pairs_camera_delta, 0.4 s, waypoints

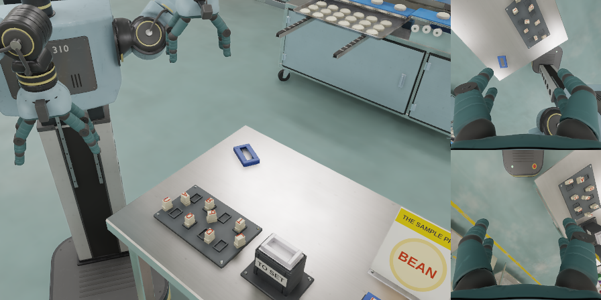R -306 -6 788, -2 77 63, 97 -15 21, 112, tips 19 -66 131, 19 66 131, -19 66 131, -19 -66 131. L -58 -214 917, -2 77 63, -96 15 -22, 100, tips 19 57 132, 19 -59 132, -19 -59 132, -19 59 132. Base. Camera 813, 2 -78 -63

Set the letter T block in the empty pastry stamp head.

R: position x=+0 y=+0 z=+0 rotation rx=+0.0 ry=+0.1 rz=-0.1 | L: position x=+11 y=+7 z=-8 rotation rx=+2.2 ry=-12.5 rz=-8.5 grip=-32 thumb thumb_x=+0 thumb_y=-17 thumb_z=+0 index index_x=+0 index_y=+17 index_z=+0 middle middle_x=+0 middle_y=+17 middle_z=+0 ring ring_x=+0 ring_y=-17 ring_z=+0 | base forward=+0 left=+0 turn_left=+0.0
